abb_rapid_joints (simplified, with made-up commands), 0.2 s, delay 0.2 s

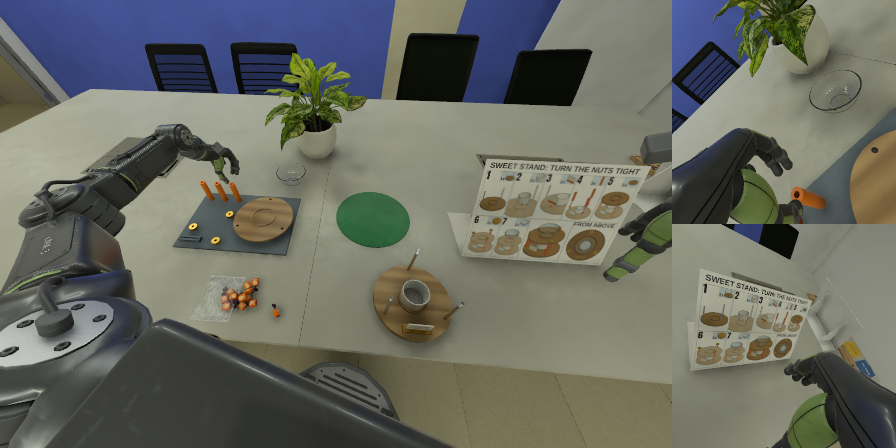R joints 111 72 -89 127 -109 98 -99, 418 -321 335, -1 0 -100, 87 -50 -1, 96, tips 15 -12 123, 21 106 124, 4 106 125, -13 107 122, -28 104 102. L joints 59 65 -57 54 84 -49 -10, 556 589 129, 0 0 -100, -99 -11 0, 35, tips 15 -22 124, 24 -72 125, 6 -72 125, -10 -40 66, -22 -40 59. Torso joints 410. Base. Head 20 50. Camera 94 27 624, 60 22 -77, 34 -94 0
T_ROB_R: MoveAbsJ [111.3,71.6,-89.2,127.1,-108.7,98.4,-99.4], v10, fine, tool0;
T_ROB_R: g_MoveTo 96.0;
T_ROB_R: Set_thumb [15.0,-12.0,123.1];
T_ROB_R: Set_index [21.1,105.7,124.2];
T_ROB_R: Set_middle [4.0,106.3,125.3];
T_ROB_R: Set_ring [-12.5,106.7,121.6];
T_ROB_R: Set_little [-28.1,104.4,102.2];
T_ROB_L: MoveAbsJ [58.5,65.3,-56.9,54.3,83.6,-49.4,-10.3], v10, fine, tool0;
T_ROB_L: g_MoveTo 35.3;
T_ROB_L: Set_thumb [15.0,-21.9,124.2];
T_ROB_L: Set_index [23.5,-72.0,124.9];
T_ROB_L: Set_middle [6.1,-72.3,124.9];
T_ROB_L: Set_ring [-9.7,-40.4,65.9];
T_ROB_L: Set_little [-21.6,-39.6,59.2];
Set_torso [410.2];
Set_base [0.0,0.0,0.0];
Set_head [20.1,50.4];

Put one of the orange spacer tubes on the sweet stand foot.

T_ROB_R: Set_thumb [14.9,-12.0,123.1];
T_ROB_L: MoveAbsJ [54.8,63.9,-56.1,51.4,85.6,-45.8,-13.4], v100, fine, tool0;
T_ROB_L: g_MoveTo 23.3;
T_ROB_L: Set_thumb [15.1,-26.3,123.9];
T_ROB_L: Set_index [23.5,-69.7,124.9];
T_ROB_L: Set_middle [6.1,-69.8,124.8];
T_ROB_L: Set_ring [-10.7,-40.4,65.8];
T_ROB_L: Set_little [-20.6,-38.6,59.2];
Set_base [0.2,0.1,0.0];
